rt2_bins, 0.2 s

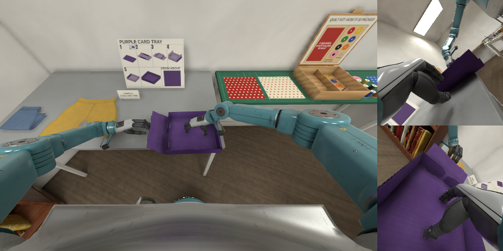R 485 -41 16, 1 2 -100, 22 98 2, 87, tips 16 -5 124, 21 97 126, 4 96 125. L 477 222 52, 15 -73 -67, -13 66 -74, 36, tips 15 -21 125, 21 -72 125, 4 -72 125. Base. Head 0 55. Camera 122 0 600, 57 0 -82, 0 -100 0

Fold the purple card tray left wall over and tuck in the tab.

0 128 128 128 128 128 128 31 127 129 128 128 128 128 128 129 128 129 120 132 123 126 125 158 128 128 128 128 128 128 128 128 128 128 128 128 128 128
